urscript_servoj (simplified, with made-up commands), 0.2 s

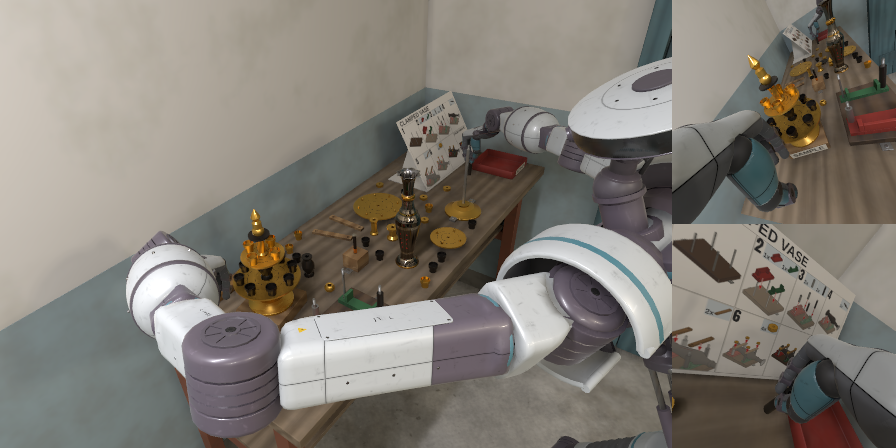R joints 95 44 -63 26 73 -41 -3, 949 -725 79, 8 -3 -100, 95 -31 8, 4, tips 22 46 152, 30 66 154, 6 75 155. L joints -42 111 54 84 129 -51 -52, 745 499 203, 0 0 -100, -64 76 0, 43, tips 21 -26 153, 30 -89 155, 5 -90 155. Torso joints 460. Base. Camera -140 765 983, 67 -49 -56, -62 -78 -7
right: servoj([1.6641, 0.7677, -1.0912, 0.4592, 1.2794, -0.7237, -0.0447])
right: rq_move(246)
right: set_thumb([0.022, 0.046, 0.152])
right: set_index([0.030, 0.066, 0.154])
right: set_middle([0.006, 0.075, 0.155])
left: servoj([-0.7361, 1.9347, 0.9503, 1.4591, 2.2526, -0.8843, -0.9163])
left: rq_move(163)
left: set_thumb([0.021, -0.026, 0.153])
left: set_index([0.030, -0.089, 0.155])
left: set_middle([0.005, -0.090, 0.155])
set_torso([0.460])
set_base([0.000, 0.000, 0.0000])

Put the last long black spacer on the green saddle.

right: servoj([1.6645, 0.7695, -1.0917, 0.4629, 1.2779, -0.7251, -0.0419])
right: rq_move(255)
right: set_thumb([0.022, 0.057, 0.149])
right: set_index([0.030, 0.061, 0.152])
right: set_middle([0.006, 0.067, 0.152])
left: rq_move(162)
left: set_thumb([0.021, -0.025, 0.153])
left: set_middle([0.005, -0.089, 0.155])
set_base([0.000, 0.000, 0.0003])
